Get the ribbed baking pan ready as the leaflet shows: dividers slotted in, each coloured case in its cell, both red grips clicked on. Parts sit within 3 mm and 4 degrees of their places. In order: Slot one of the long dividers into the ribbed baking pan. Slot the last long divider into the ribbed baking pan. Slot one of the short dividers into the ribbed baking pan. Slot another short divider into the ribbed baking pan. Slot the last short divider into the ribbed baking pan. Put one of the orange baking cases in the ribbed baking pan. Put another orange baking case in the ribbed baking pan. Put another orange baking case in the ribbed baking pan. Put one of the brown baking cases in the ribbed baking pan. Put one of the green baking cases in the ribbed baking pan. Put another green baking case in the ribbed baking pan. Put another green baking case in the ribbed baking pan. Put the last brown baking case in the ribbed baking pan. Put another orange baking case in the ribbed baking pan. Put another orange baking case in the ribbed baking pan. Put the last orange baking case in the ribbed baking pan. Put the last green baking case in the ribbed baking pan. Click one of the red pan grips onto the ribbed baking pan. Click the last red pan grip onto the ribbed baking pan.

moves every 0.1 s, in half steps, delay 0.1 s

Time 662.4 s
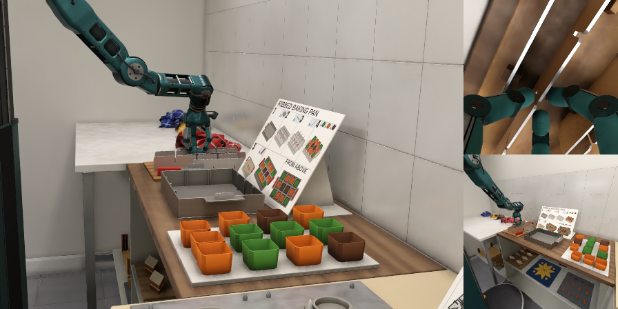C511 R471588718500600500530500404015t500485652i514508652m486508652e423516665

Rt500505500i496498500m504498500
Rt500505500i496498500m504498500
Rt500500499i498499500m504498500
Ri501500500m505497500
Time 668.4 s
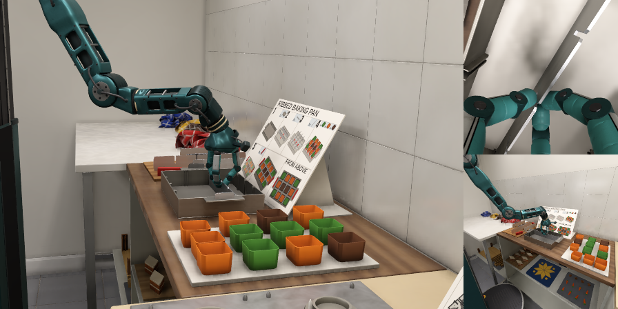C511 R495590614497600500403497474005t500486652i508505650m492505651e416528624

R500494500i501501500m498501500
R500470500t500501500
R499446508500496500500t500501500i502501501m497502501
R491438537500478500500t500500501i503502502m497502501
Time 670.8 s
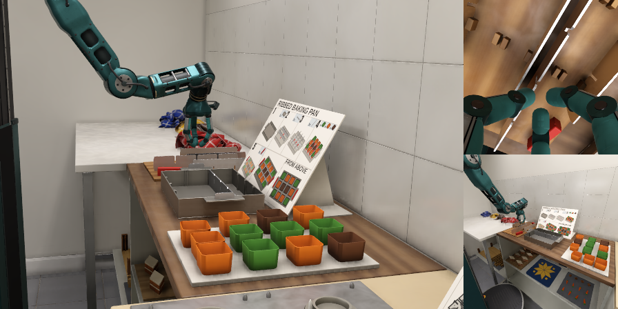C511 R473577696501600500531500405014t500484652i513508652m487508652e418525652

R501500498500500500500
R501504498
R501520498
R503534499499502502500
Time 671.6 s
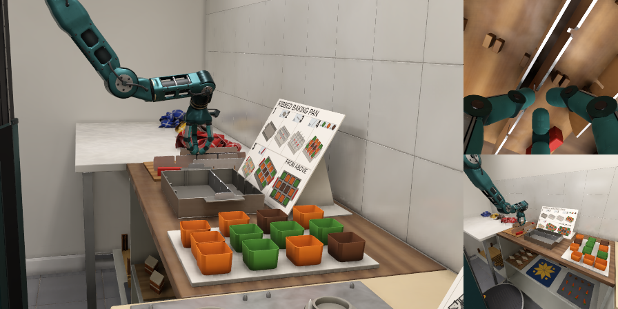C511 R474585695500600500530500405014t500484652i513508652m487508652e419524652

R498526499
hold
hold
hold
Rt500502500i498499500m502499500
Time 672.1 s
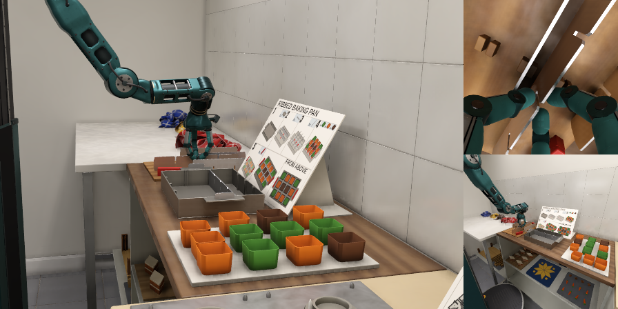C511 R473588695500600500530500405014t500484652i513508652m487508652e419524652

Rt500505500i496498500m504498500
Ri496497500
Rt500505500i495497500m504497500
Rt500499500i495497500m505497500
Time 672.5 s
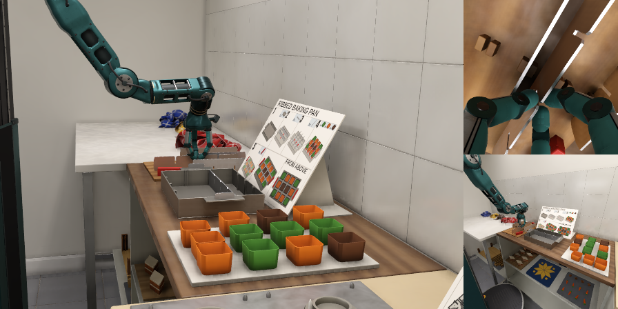C511 R473588695500600500530500405006t500488653i510506653m490506653e419524652

Rt500499500i495497500
Rt500502499i496498499
Rt500520489i478487483m521488483
Rt500535475i462478459m538478460
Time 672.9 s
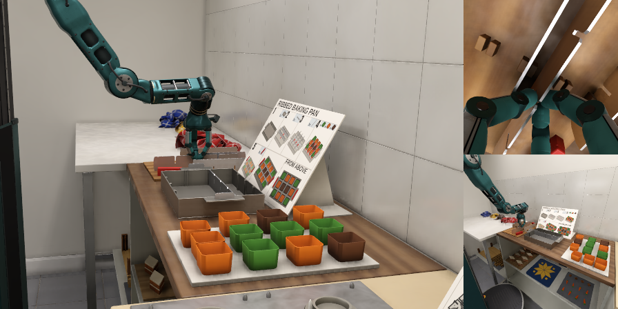C511 R473588695500600500530500405002t500488653i507504653m493504653e419524652

Rt500543462i456474438m544475439
R500494500i457475440m543475441
R500468500i457475441m543475442
R501440498t500540464
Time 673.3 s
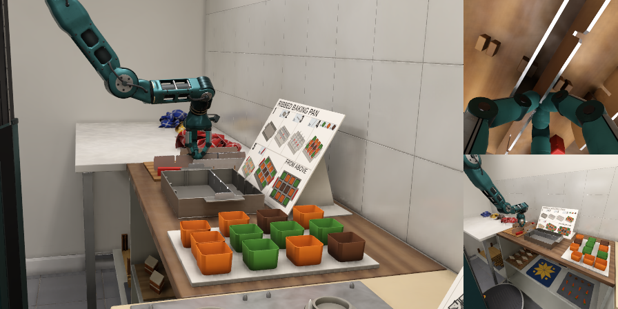C511 R473586695500600500530500405000t500491651i505503651m495503651e418524652

R498418488500506500500
R495416470500514500500
R487434432500532500500
R482460397500548500500
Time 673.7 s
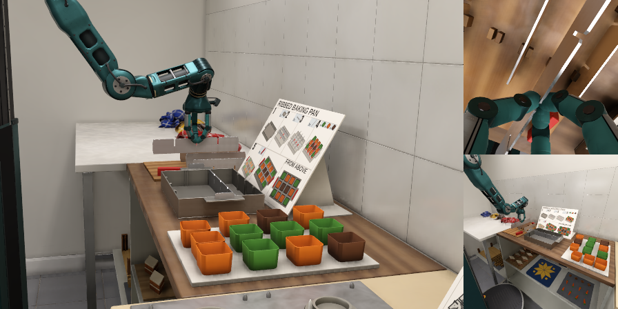C511 R473571691500600500524500403000t500491651i505503651m495503651e417525651

R480482381500558500500
R483492380500560500500
R487498386499560502500
R491500392497558501500
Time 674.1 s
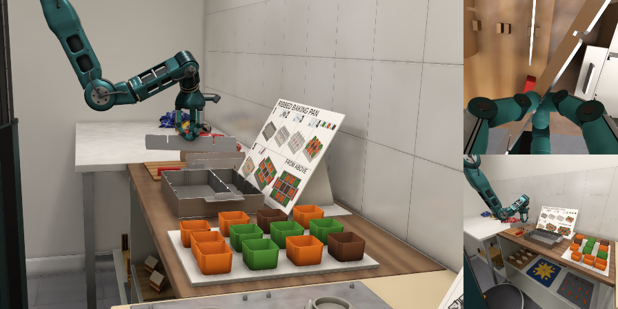C511 R469567667500600501483501401000t500491651i505503651m495503651e406533640

R498500397497558501500
R502500397498558499500
R509500395500560500500
R514500393500560500500
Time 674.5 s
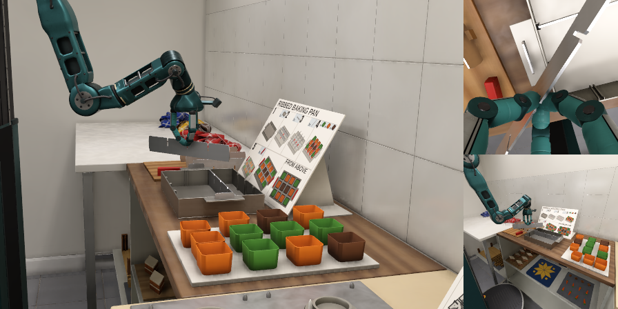C511 R469568643500600501440500420000t500491651i505503651m495503651e398536632

R523502395498558499500
R527504394498558499500
R531508396497556501500
R531512400497554501500
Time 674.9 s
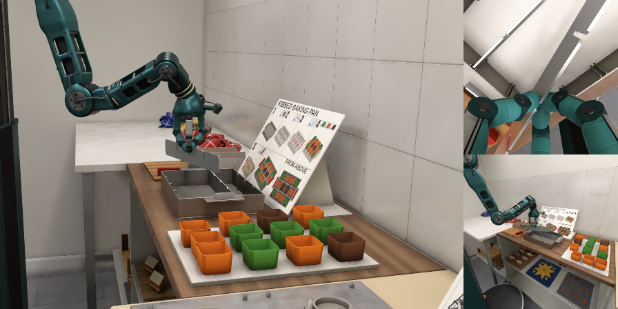C511 R473568624500600501415501447000t500491651i505503651m495503651e398536628

R525520419498542499500
R518524442498528499500
R507516473498514499500
R501504492
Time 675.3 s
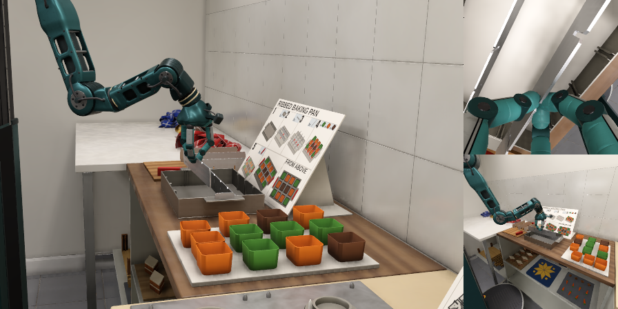C511 R477573608499600500404500473000t500491651i505503651m495503651e401534624

hold
hold
hold
hold
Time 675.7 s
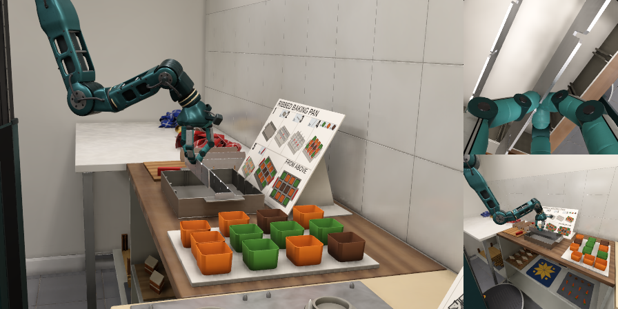C511 R477572608500600500404500473000t500491651i505503651m495503651e401534624

R501510503501502503500t500537470i460477450m540477451
R501518507501504507500t500533475i463479459m537479460
R500520506t500529480i467481467m533481468
R501520503499502502500t500526483i470482471m530483472
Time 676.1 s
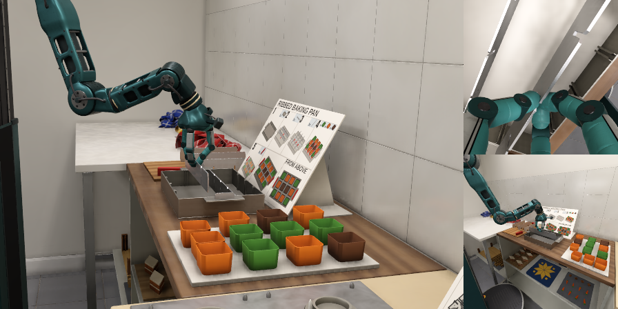C511 R477575609497600501403497475000t500490651i505503651m495503651e401534624

R500530500t500525484i471483474m528484474
R500542500t500524485i473484476m527484476
R498546499t500523486i474485477m526485478
R497546501t500522486i474485478
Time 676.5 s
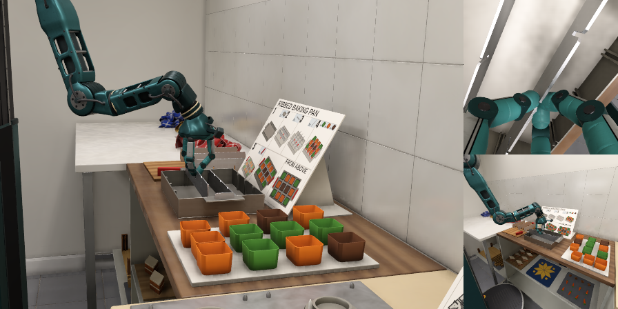C511 R478583609497600500403497475000t500490652i505503651m495503651e400535625

R498544504t500522487i475485479m525486480
R498538506i475486479m524486480
R498522504i476486480
Rt500521487
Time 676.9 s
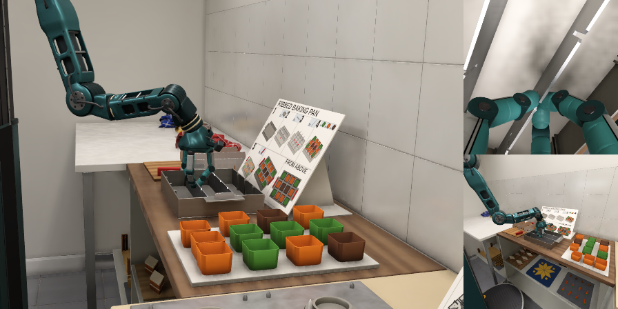C511 R478590609497600500403497475000t500490652i505503651m495503651e400535625

hold
hold
R499514502m524486481
R497520501t500521488
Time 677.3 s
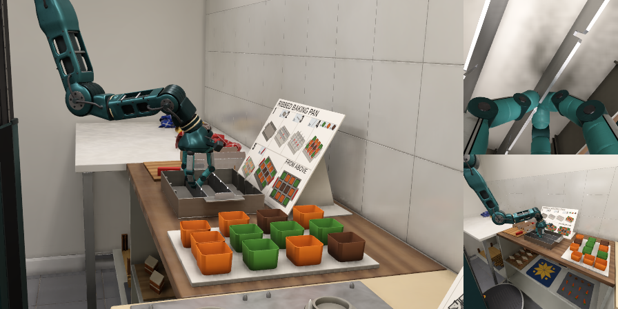C511 R478590609497600500403498475000t500490652i505503651m495503651e400535625

R497522501
hold
R499514502
R497504501
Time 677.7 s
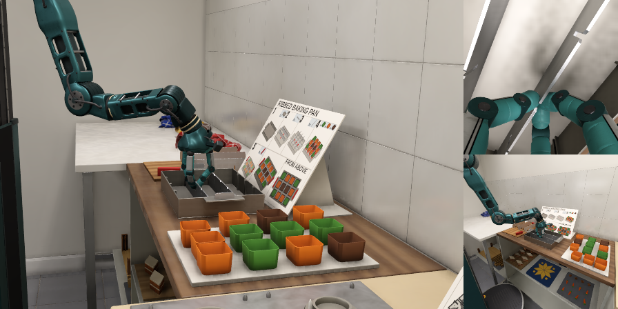C511 R478590609498600500403498475000t500490652i505503651m495503651e400535625

R497502501i477486481
hold
hold
R497504501t500516491i482489486m518489486
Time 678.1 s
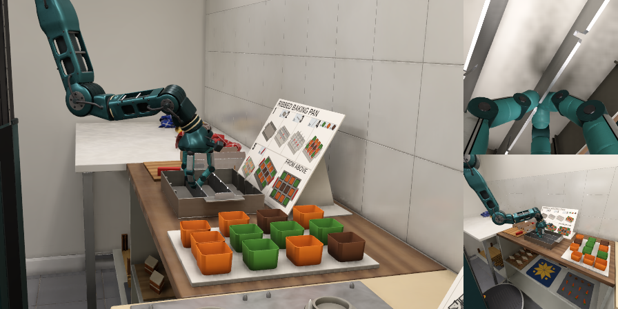C511 R478590609497600500403497475000t500490652i505503651m495503651e399535625

Rt500506497i493496496m507496496
Rt500499500i501500500m499500500
Rt500499500
Rt500499500i501501500m499501500
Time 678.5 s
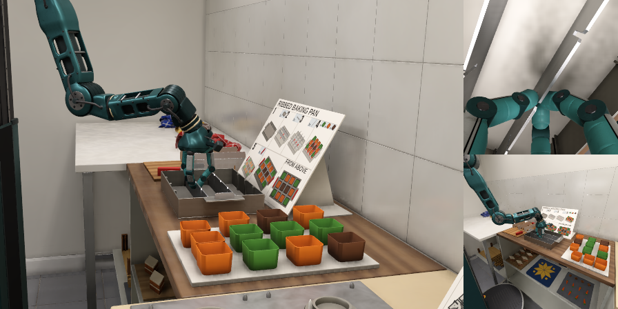C511 R477590609497600500403497475003t500487653i507504652m493504652e399535625

Rt500499499i501501499m499501499
Rt500495499i505503499m494503499
Rt500494499i506503500m493504500
Rt500496500
